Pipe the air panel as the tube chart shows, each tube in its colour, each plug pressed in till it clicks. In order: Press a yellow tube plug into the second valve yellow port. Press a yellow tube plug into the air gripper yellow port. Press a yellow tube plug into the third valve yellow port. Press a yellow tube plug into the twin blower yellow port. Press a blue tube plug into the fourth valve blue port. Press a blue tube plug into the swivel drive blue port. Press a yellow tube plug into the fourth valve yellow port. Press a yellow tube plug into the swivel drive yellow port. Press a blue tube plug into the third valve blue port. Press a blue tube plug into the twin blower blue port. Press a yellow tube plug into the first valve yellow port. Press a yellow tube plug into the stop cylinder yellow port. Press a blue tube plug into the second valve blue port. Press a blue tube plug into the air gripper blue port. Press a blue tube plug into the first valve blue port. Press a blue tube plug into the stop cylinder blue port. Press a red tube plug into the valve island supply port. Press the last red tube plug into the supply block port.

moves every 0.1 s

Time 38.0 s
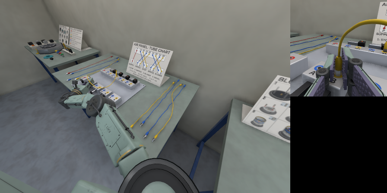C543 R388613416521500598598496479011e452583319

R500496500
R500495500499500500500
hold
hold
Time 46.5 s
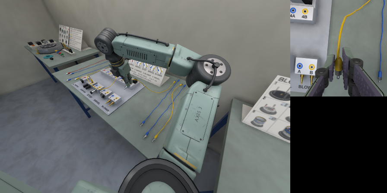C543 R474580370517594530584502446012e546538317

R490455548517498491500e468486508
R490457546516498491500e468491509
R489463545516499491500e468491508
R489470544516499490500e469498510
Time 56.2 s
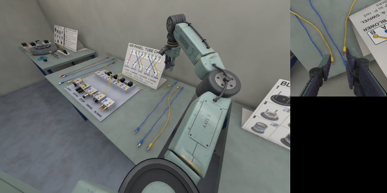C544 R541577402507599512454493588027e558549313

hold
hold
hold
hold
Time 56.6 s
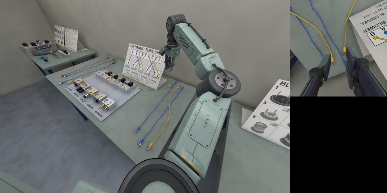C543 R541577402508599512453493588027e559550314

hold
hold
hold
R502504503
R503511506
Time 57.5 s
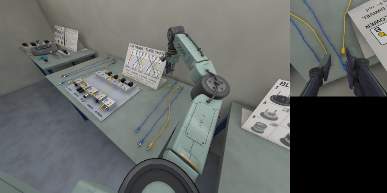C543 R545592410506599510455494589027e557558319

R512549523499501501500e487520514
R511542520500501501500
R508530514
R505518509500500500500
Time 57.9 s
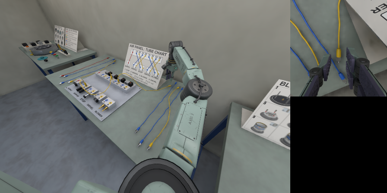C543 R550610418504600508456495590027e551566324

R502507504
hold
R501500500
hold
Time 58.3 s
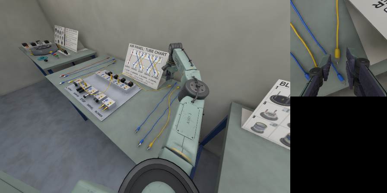C543 R550612419504600508456495590027e549567325

R500501500
R501507501
R503515501
R504525502
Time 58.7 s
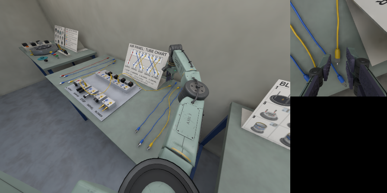C543 R551615419504600508456495590027e550568325

R504530502
R502528501
R501521500
R500512500
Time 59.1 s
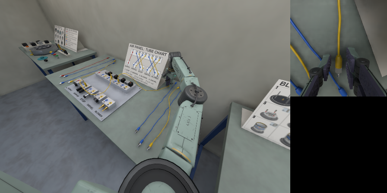C543 R552626419504600508456495590026e551574325

R500506500
hold
hold
R500503501500500500474
hold
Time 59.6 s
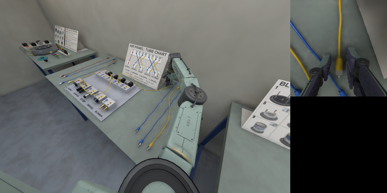C543 R552627420504600508456495590026e551575325

hold
R499503501
hold
hold
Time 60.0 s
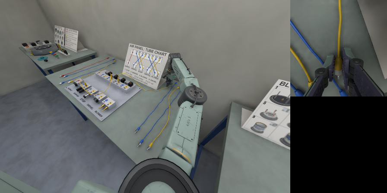C543 R552627419504600507456495590013e551575325

hold
hold
hold
hold
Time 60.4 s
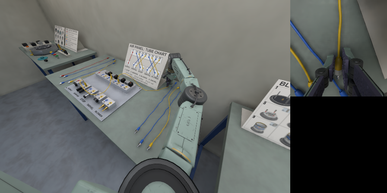C543 R552627419505600508456495590012e551575325

R500497501
R500491499e502491499
R498481494
R495473487
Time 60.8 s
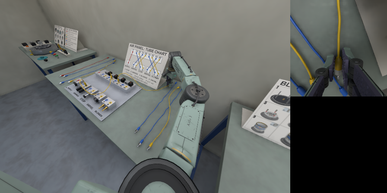C543 R552623418505600508456495590012e552572324

R490468478
R485468468
R480467458
R478466453e528486474
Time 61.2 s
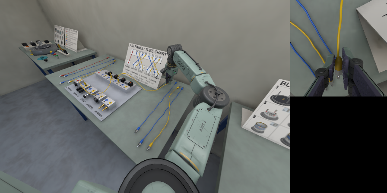C543 R546609405505599509456494590012e565567314

R478465458500495500500e521483478
R478462467502488500500e515483481
R479459482504478499500e506483489
R482454497507469497500e499482496
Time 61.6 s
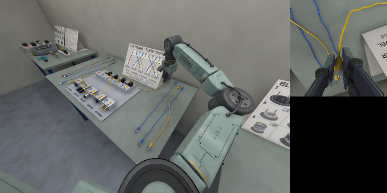C543 R537594392504599514441491580012e572560306

R483450511511460494500e495481500
R484449519513455492500e492481502
R484447523514452488500e490481503
R484449522515453486500e490483503
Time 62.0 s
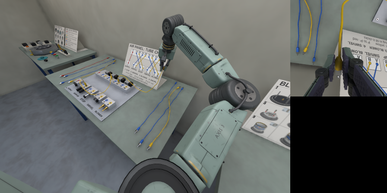C543 R529572398501595533404491527012e568552306

R482453519516454483500e493485501
R478461513517455481500e498490497
R472476503517457479500e505498494
R467490493517459477500e512505490
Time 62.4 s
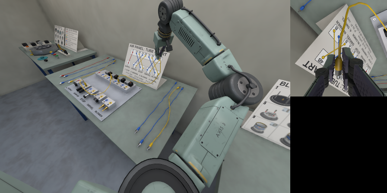C543 R520555403496584553410520462012e567548306

R458504482519458473500e516510487
R452514473519459470500e517512486
R450519470519461468500e513508488
R451519470519464467500e508502491
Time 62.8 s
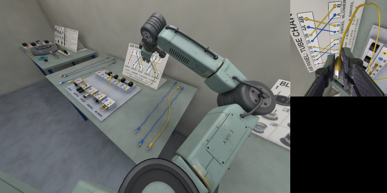C543 R500559393492568573463566434012e573551300

R453519471519468466500e503495494
R453519472519471464500e497488498
R454519472519473463500e490485504
R453519472520475462500e484492515
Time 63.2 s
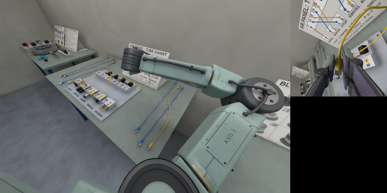C543 R480567381489550586532584455012e572547299

R452519472521477460500e476500528
R452518474521480459500e467504536
R452518473521483458500e456503541
R453519473521486458500e447503542
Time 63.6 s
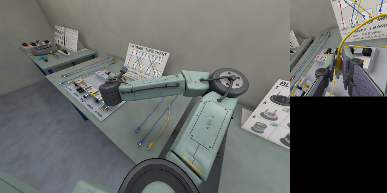C543 R459576369485529595584553497012e558547314

R458521475520489462500e443500536
R464526476518492466500e441501531
R475533482513495475500e450505524
R485538488508497484500
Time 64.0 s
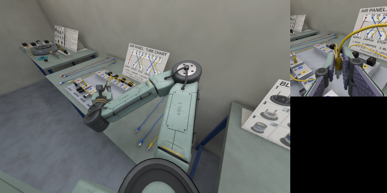C543 R444587359483511598598504517012e535548327

R493539495503499492500
R497539499
R499531502
R500524502
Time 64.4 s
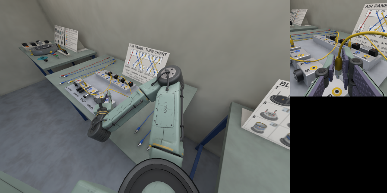C543 R442602358483509598598497518012e526556332

R500515501
R500508500500499500500
R500504500
R500502500500500500500
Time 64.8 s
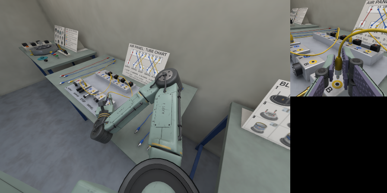C543 R442607358482509598598497519012e525559333

R500500500
hold
hold
hold
R500501500
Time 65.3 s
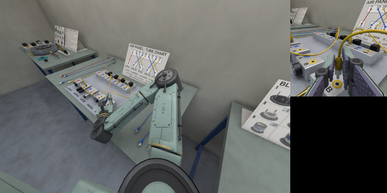C543 R442607358482509598598497518012e525559333

R500502499
R500504498
R500505497
R500506498
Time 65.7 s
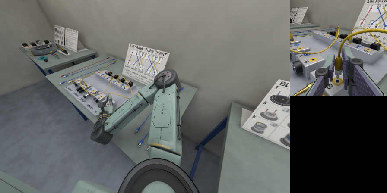C543 R442609358482509598598497518012e524560333

R500506500
R500505501
R500505500
R500507500
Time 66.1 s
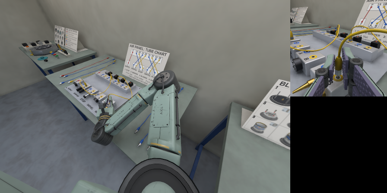C543 R442611358482509598598497518012e523562334

R500508501
R500508501
R500509501
R500511501
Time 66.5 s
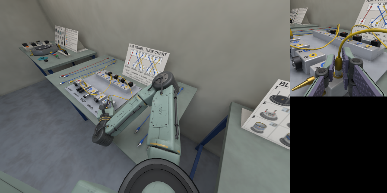C543 R442613358482508598598497518012e522563335

R500510501
R500511501
R500514501
R500500501499500500500
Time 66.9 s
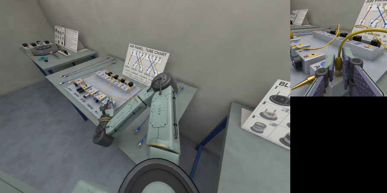C543 R442613358482505598598497518012e521565335

R500500501497500499500
hold
hold
hold
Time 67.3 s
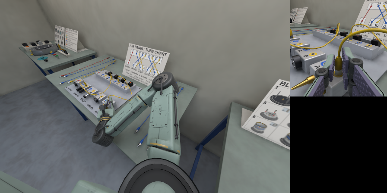C543 R442613358482508598598497518012e522564334

hold
R500496500
R500494500
R500494500500500500500
hold
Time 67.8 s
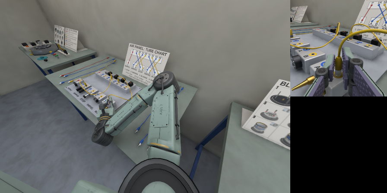C543 R442612357482509598598497518012e523563334

hold
hold
hold
R500498500500500500500
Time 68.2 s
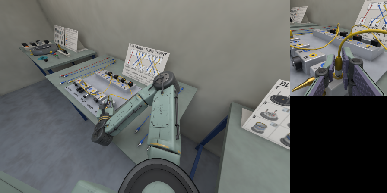C543 R442611358482509598598497518012e523563334

R500500500499500499500
R500503500
R500506500
R500509500
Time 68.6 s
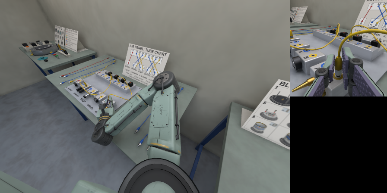C543 R442612358482509598598497518012e523563334

R500510500
R500512501
R500512501
R500513501
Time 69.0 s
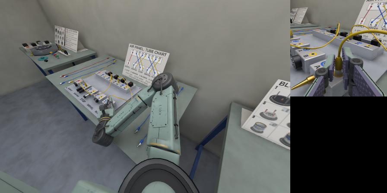C543 R442613358482507598598497518012e522564335

R500515501
R500501501499500500500
R500500501497500499500
hold
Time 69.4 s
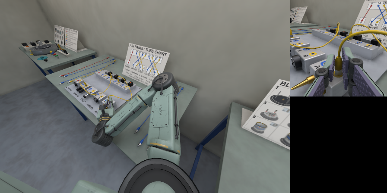C543 R442613357483509598598497518012e523564334

hold
hold
hold
R500498501498499500500
hold
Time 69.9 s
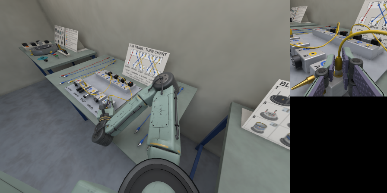C543 R442613358482510598598497518012e524563334

R500498500
hold
hold
R500497500
hold
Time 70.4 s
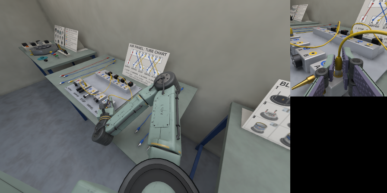C543 R442613358482511598598497519012e524563334

hold
R500498500
R500499500501500500514
R500500500501500500509
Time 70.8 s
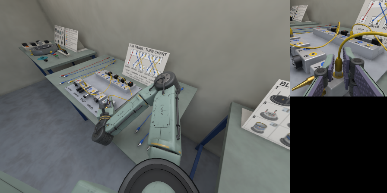C543 R442612358482510598598497519017e524563334

hold
hold
R500501499
R501499497
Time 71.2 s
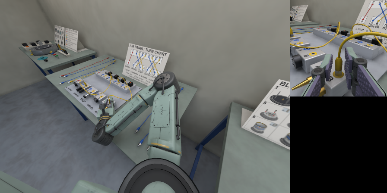C543 R442613358482510598598497519021e524563334

R501496495
R502490492496500499500
R502484490491500498500
R501476490485501498500
